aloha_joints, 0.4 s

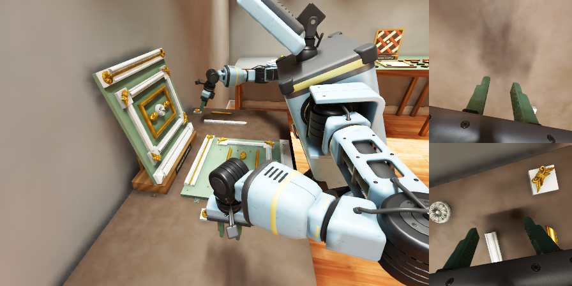R joints 87 57 -60 87 65 -77 28, 607 -412 93, 34 -1 -94, -4 -100 -1, 72. L joints 109 101 -95 132 -96 81 -60, 299 453 97, 0 0 -100, 100 -1 0, 34. Torso joints 420. Base. Camera 244 796 623, 20 -81 -54, -98 -21 -5
[1.909, 1.767, -1.652, 2.301, -1.675, 1.421, -1.040, 0.31, 1.516, 0.991, -1.039, 1.517, 1.143, -1.346, 0.491, 0.66, 0.420, 0.000, 0.000, 0.000]

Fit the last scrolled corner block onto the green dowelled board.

[1.910, 1.767, -1.651, 2.301, -1.674, 1.422, -1.040, 0.31, 1.579, 0.893, -1.032, 1.071, 1.186, -1.225, 0.152, 0.66, 0.420, 0.000, 0.000, 0.000]
